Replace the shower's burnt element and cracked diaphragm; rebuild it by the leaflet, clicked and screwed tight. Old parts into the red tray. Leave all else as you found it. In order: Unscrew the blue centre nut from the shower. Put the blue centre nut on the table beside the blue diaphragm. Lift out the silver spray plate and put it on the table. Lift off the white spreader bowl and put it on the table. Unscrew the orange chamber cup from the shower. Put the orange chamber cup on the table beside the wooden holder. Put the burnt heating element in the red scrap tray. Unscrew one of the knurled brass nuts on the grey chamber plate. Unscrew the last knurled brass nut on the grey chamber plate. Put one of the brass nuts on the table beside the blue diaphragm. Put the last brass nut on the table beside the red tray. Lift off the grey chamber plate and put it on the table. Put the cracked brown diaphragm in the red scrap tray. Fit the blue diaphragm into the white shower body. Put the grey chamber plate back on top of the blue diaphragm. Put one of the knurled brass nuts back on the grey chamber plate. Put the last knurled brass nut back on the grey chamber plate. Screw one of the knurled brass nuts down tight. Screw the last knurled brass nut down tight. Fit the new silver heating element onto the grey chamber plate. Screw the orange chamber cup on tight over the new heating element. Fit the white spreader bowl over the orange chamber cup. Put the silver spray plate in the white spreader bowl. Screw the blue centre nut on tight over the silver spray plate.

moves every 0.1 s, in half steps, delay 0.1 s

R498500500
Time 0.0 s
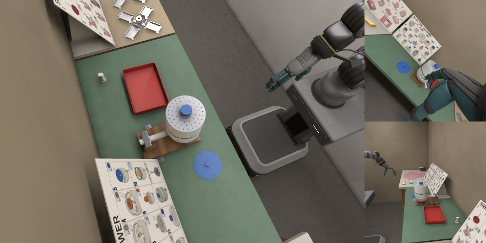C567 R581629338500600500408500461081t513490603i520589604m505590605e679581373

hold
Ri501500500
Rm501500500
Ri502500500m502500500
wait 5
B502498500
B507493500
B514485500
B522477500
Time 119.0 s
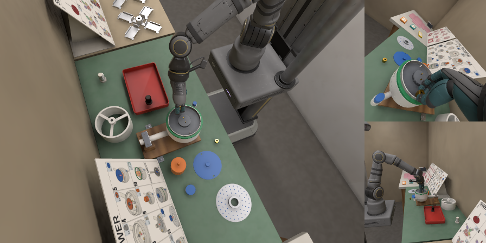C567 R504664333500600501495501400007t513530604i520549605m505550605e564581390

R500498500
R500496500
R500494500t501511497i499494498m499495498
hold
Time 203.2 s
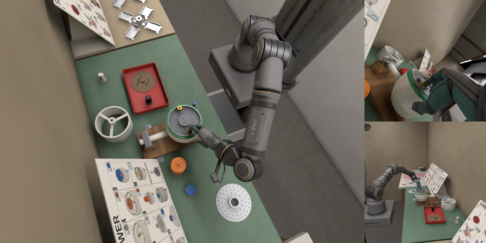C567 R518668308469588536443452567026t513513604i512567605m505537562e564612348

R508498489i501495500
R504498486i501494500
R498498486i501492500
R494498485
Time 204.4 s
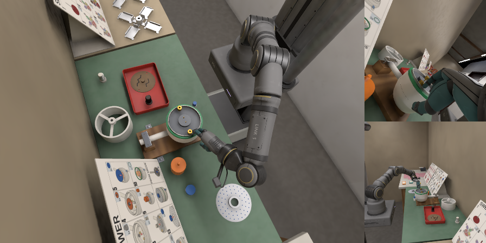C567 R520667305470588537445452568023t513513604i514561605m505537562e564616346

Ri500501500
hold
Ri500502500
Ri499503501
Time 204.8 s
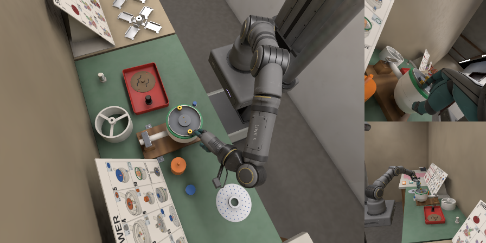C567 R520668305470588537444452568023t513513605i514561605m505537562e564616345

Ri499504501
Ri499504501
Ri499505500
R497496504i499505500
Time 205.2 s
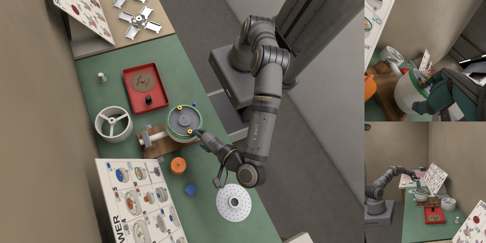C567 R520667305470588537444452568024t513513605i513563605m505537562e564616345

R497486504i499505500
R497476504i499505500
R498470502i500505500
R498472502i500501500
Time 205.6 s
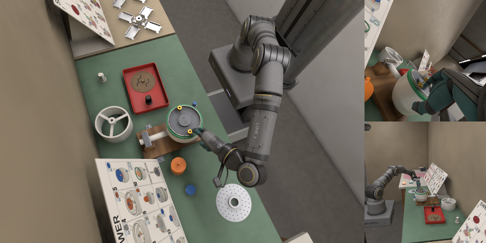C567 R520665305470588537444452568026t513513605i512567605m505537562e564615346

Ri501498500
Ri500498500
hold
Ri500499500
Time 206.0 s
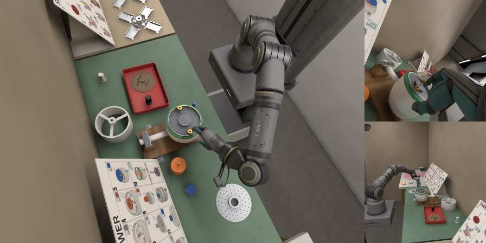C567 R520662305470588537444452568026t513513604i513566605m505537562e565614347

hold
hold
hold
hold
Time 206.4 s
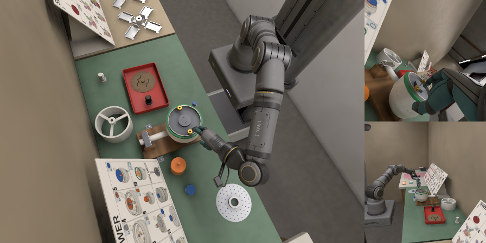C567 R520662305470588537444452568026t513513604i513566605m505537562e565614347

hold
hold
hold
hold
hold
